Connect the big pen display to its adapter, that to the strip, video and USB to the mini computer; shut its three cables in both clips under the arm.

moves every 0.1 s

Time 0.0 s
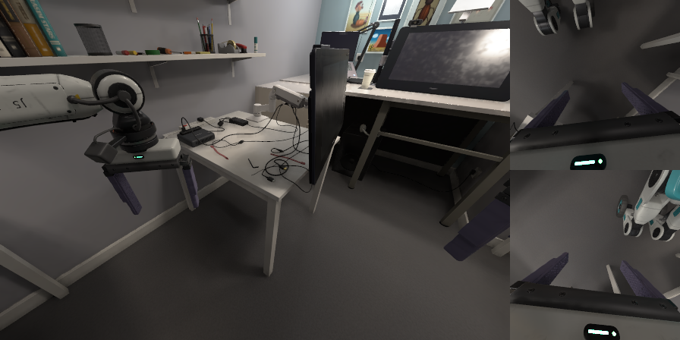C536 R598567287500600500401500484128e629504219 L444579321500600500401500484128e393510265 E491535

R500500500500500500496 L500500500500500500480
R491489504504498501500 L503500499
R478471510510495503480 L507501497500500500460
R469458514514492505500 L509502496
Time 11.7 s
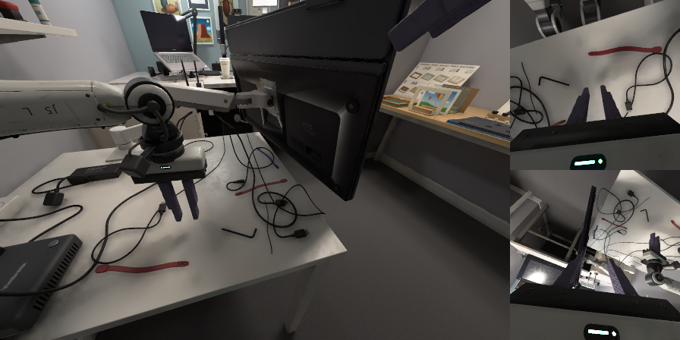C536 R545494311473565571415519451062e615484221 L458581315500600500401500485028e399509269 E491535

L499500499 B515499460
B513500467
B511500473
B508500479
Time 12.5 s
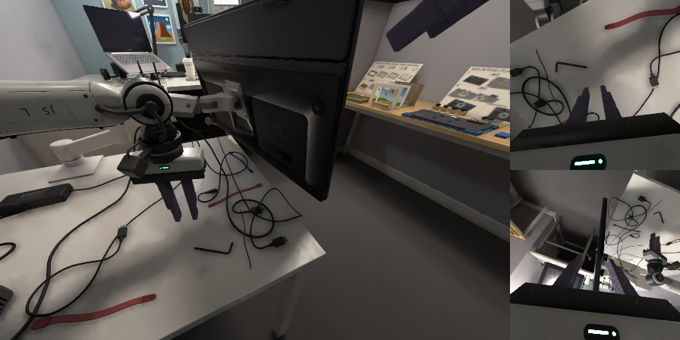C536 R545494311473565571415519451062e615484221 L457581315500600500401500485028e398509269 E491535

L500500500500499500500
R500500500
L500500500
hold
hold
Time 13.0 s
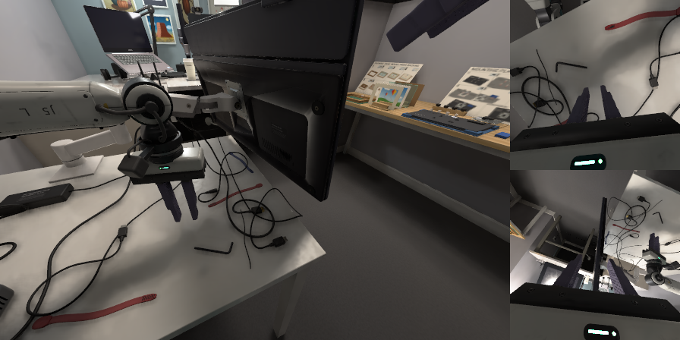C536 R545494311473565571416519450062e615484221 L457581315500600500401500484028e398509269 E491535

E508495
E529483
E553469
E563463
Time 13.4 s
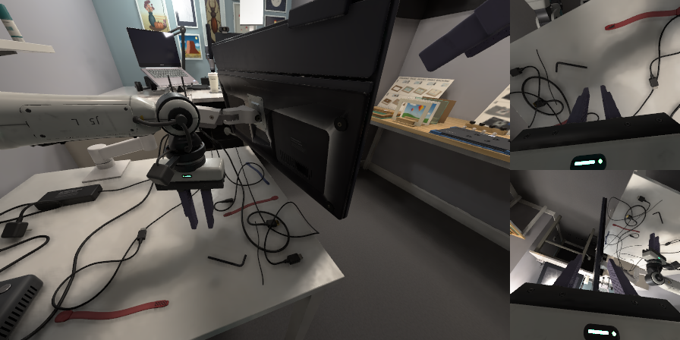C531 R556496303483565574409519462062e613486204 L470583319500600500400500498028e405511282 E499531

E551470
hold
hold
hold
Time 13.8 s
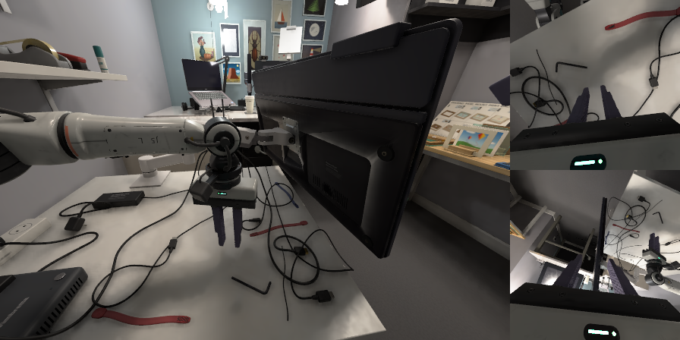C526 R567498294493565575405519475062e610489188 L483585322500600500401500511028e414513293 E507526

hold
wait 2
R493500512500498500500e502496514 L501500503500487499500
R487501523500496500500e501492524 L502500506500473498500
R488509526e499492521 L502501507500468498500
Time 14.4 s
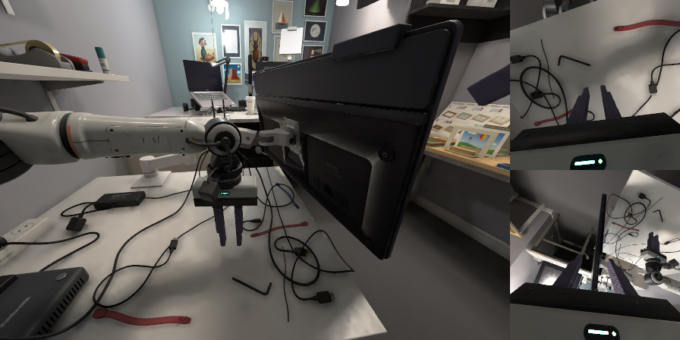C526 R564498299491566575406519472062e610487193 L484585323501600500400501491028e414513293 E507526

R493515524500498500500e499495515 L502500506500469498500
R495519524 L503500506500469497500
R497522525e502498517 L503500507499469497500
R496522525e502498518 L502500507499469498500
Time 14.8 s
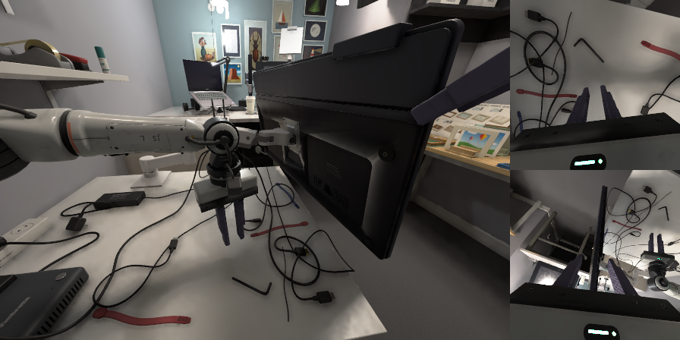C526 R561506309490566574406519470062e609485201 L485585326505600501416504446028e415512293 E507526

R497520523501500500460 L502500506499469498500
R498513514500500500460 L502500506498469497500
R499504505500500500460 L502500507498469497500
L502500506498469498500e502495498
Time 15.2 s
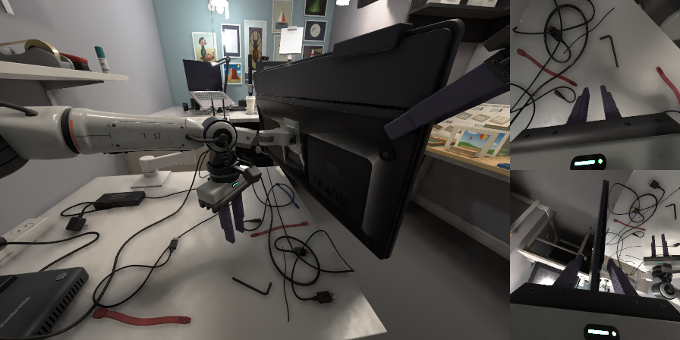C526 R560512316490566575406519471056e609483205 L486585329508600501450505413028e415511293 E507526

R501500499500500500460 L503500506498469498500e502494498
R501499499500500500465 L503500507498469497500e502495498
L503500506497469497497
L502499506497469497500
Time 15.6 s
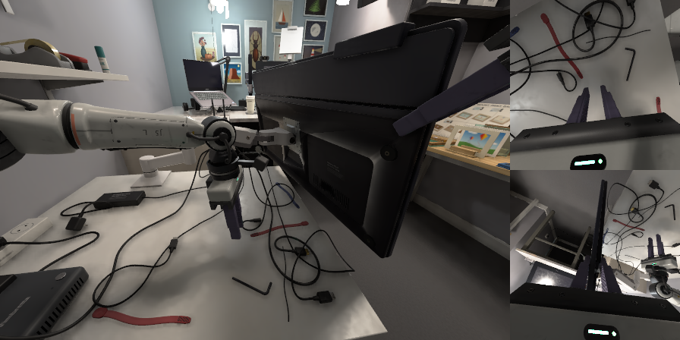C526 R560512316489566574407519469024e609484205 L487585331511599501496502400028e416509292 E507526

L503499506497469497500
L503500506497469497500
L502500506496469497500
L502500507496469497500
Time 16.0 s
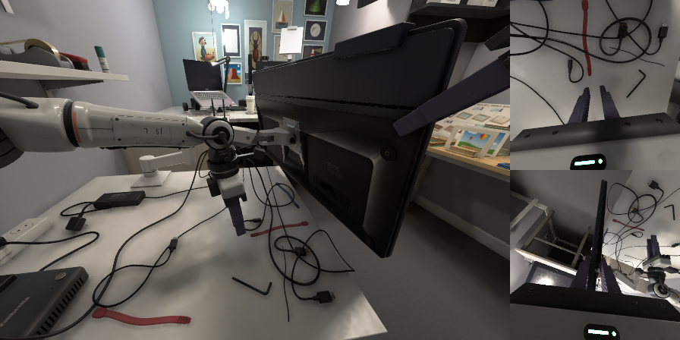C526 R560512316489566574407519469024e609484205 L488585334515599502542495409025e416508291 E507526

L502500507496469498500e504494499
L503500506495469497500e505493498
L503499506495469497500
L502500506495469497500
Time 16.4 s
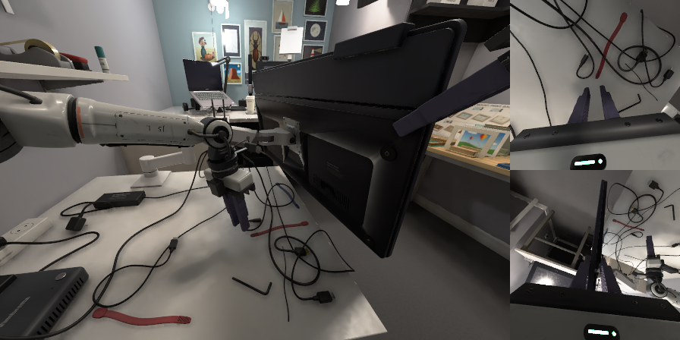C526 R560512316489566574407519469024e609484205 L489585337518598502579487440025e418506291 E507526

L503500506495470497500
L503500506494470497500
L502499506494469497497
L502499506494469497500
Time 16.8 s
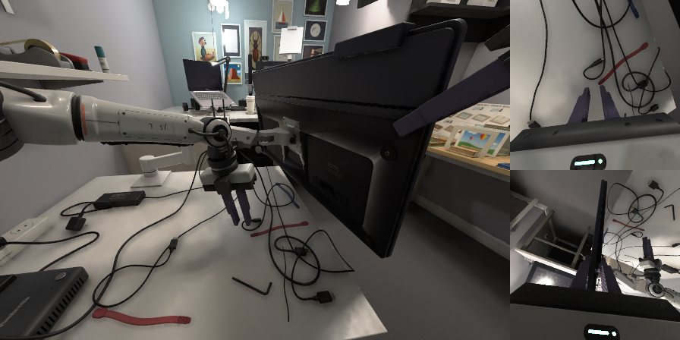C526 R560512316489566574407519469024e609484205 L490585340521598503596480483025e419505291 E507526

L503500506494470497500
L503500507494470497500
L502500506493470497500e500503502
L502500506493470497500
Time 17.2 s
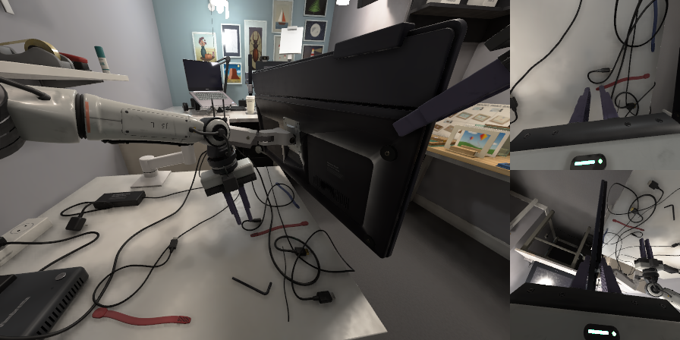C526 R560512316489566574407519469024e609484205 L491585343524597503592476530022e420505291 E507526

L502500507493470497500
L503499507492470496500e500504502
L503499506492470496500e499505503
L502500506492470497500
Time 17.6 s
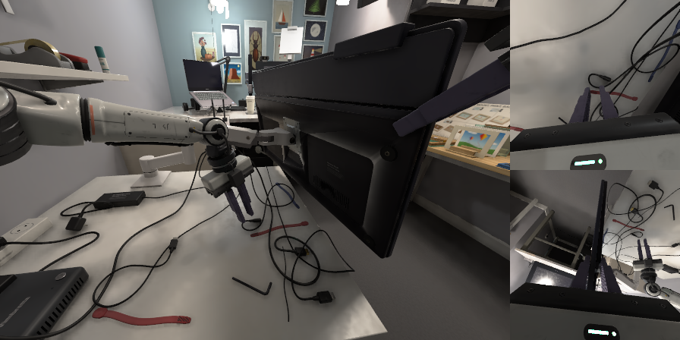C526 R560512316489566574407519469024e610484205 L492585346528596504567478571022e421506292 E507526

L502500506491470497500e501502501
L503500506491470497500e499507503
L503500506491470496500e500503502
L502500506491470496500e502499500
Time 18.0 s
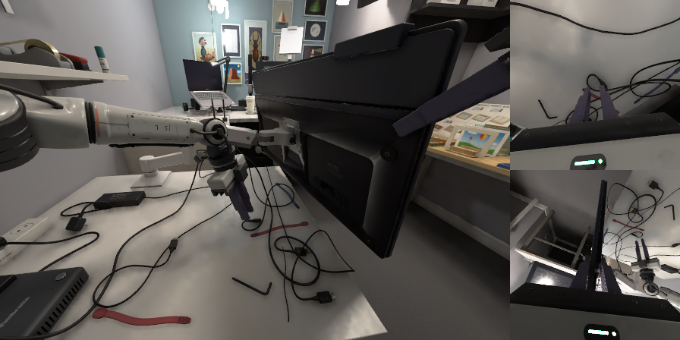C526 R560513316489566574407519469024e609484205 L493586349531595504527487595022e421507293 E507526

L502499507491471497500e501504502
L504499510492475497500e503508505
L504500512493480497500
L503500508496488499500
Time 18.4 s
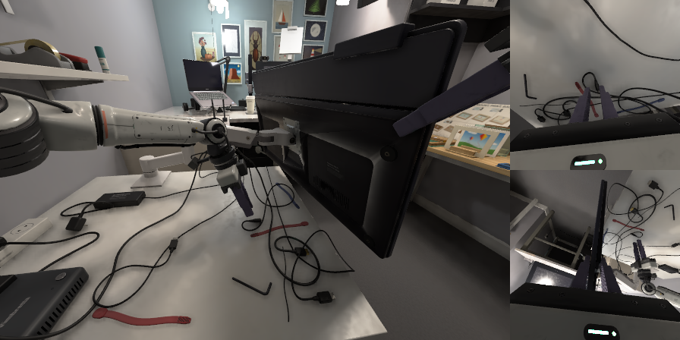C526 R560513316489566574407519469024e609484205 L495585353534594505489499599022e423509294 E507526

hold
hold
hold
L503511501500501499497
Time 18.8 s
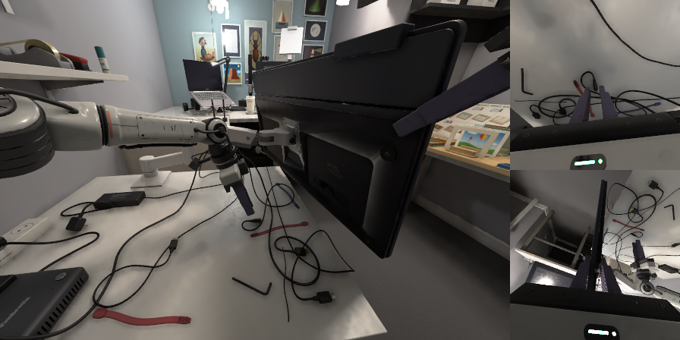C526 R560512316489566574407519469024e609484205 L495585354534594505485500599022e424509294 E507526

L506523501500501499497
L507526501
L507521501
L505514501
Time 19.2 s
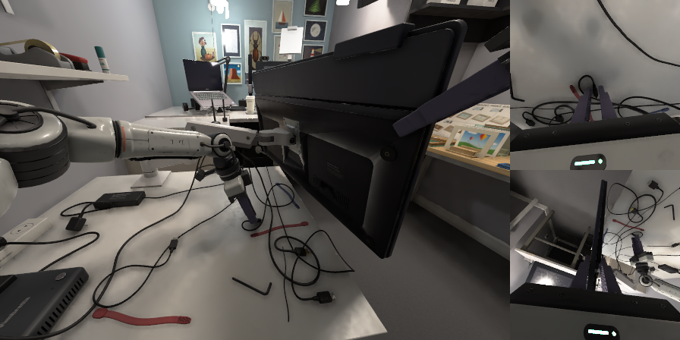C526 R560512316489566574407519469024e609484205 L498595354534594504486500599019e426514297 E507526

L503508500
hold
L501502499
hold
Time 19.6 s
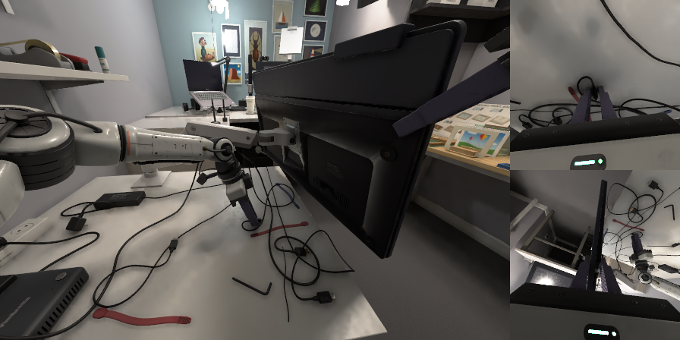C526 R560513316489566574407519469024e609484205 L498597354534594505486500599019e426515297 E507526

L501502499500500500481
hold
hold
hold
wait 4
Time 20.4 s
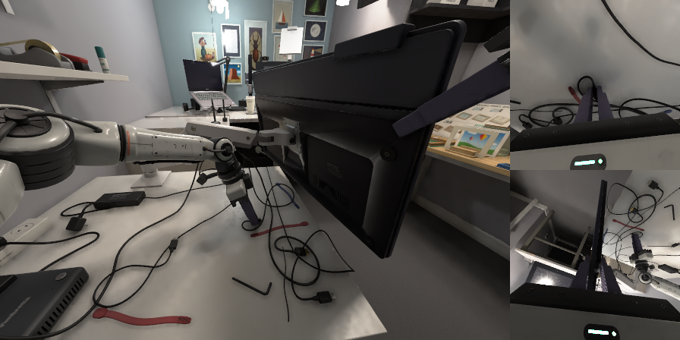C526 R560513316489566574407519469024e609484206 L498597354534594505486500599011e426515297 E507526

L494497499
L488490498
L489470498
L493454497501502500500
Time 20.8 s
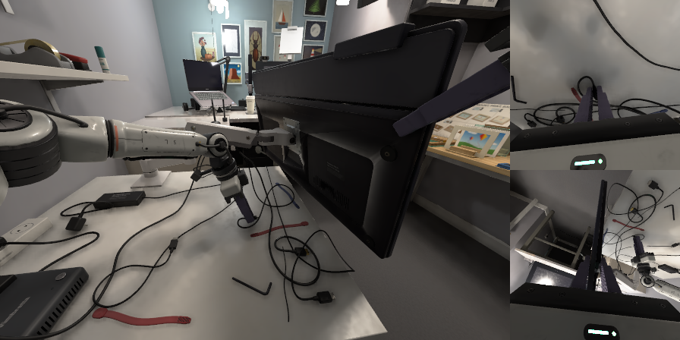C526 R560512316489566574407519469024e610484205 L495591354535594505486500599011e423512295 E507526

L496451496505514502500
L497457495509528502500
L499462495512536502500
L499463495514538502500
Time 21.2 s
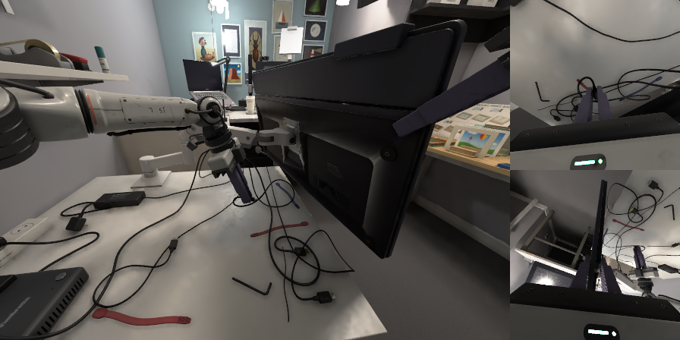C526 R560512316489566574407519469024e610484205 L493572352534594505521487597011e421506292 E507526

L501465494515539502500
L501465494515540502500
L502465494514540502500
L503465494514540502500e506491496
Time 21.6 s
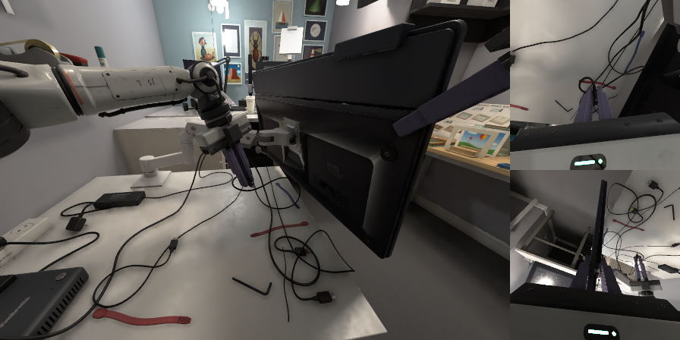C526 R560512316489566574407519469024e609484205 L494556349534594505572470563011e421504291 E507526

L505465494515540502500
L506465494515540502500
L506465494515540502500
L507466494515540502500
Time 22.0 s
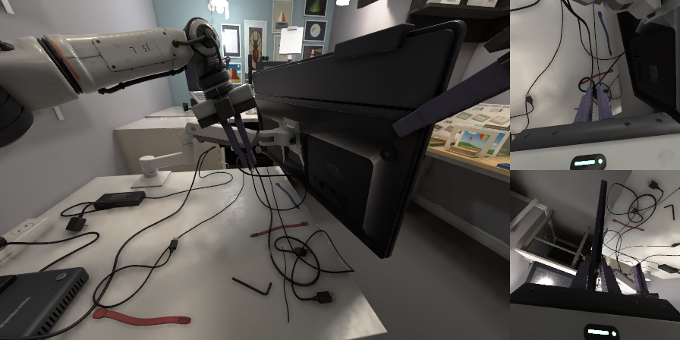C526 R560513316489566574407519469024e609484205 L496541347535594505594465502011e425500289 E507526

L508466494516539501500
L510466495516538498500
L511466496519537495500
L512466496521536492500
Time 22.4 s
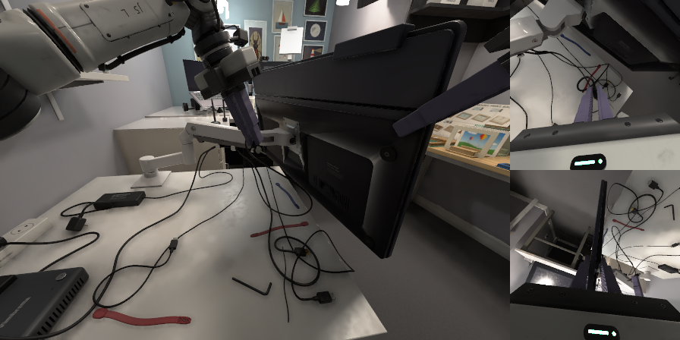C526 R560513316488566574407519469024e609484205 L500526345540591508576471442011e428498288 E507526

L513465496523535492500
L514465497523533492500
L517460497522526490500
L520453497520518486500
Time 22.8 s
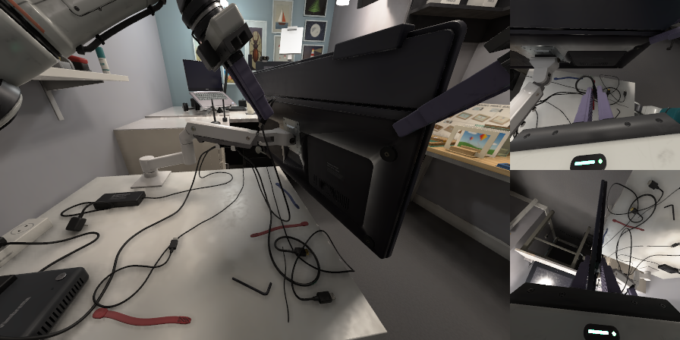C526 R560513316488566574407519469024e609484205 L506510343557581515537491408011e425497287 E507526

L526445497515508482500e494494493
L531439497511501478500e497493493
L536437498509499476500e500495496
L537441500508498477500
